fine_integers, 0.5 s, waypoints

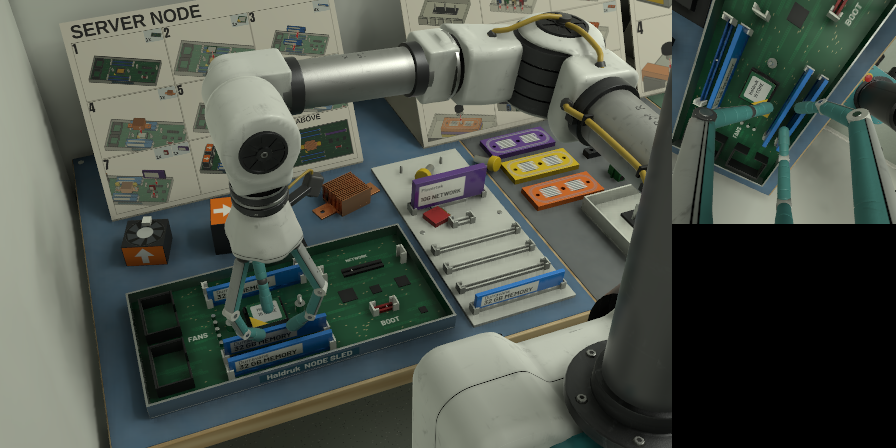R 415 138 900, 5 0 -100, -100 -1 -5, 33, tips 0 -23 199, 19 11 199, -19 11 200. Camera -167 242 1575, 71 -23 -66, -33 -94 -2
41458,13796,89963,-22080,21786,-594,3267,0,-2315,19942,1947,1138,19909,-1949,1124,19973

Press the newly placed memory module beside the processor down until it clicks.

43684,13850,90009,-22365,22059,-57,7178,0,-4242,19945,3670,2086,19913,-3668,2147,19977
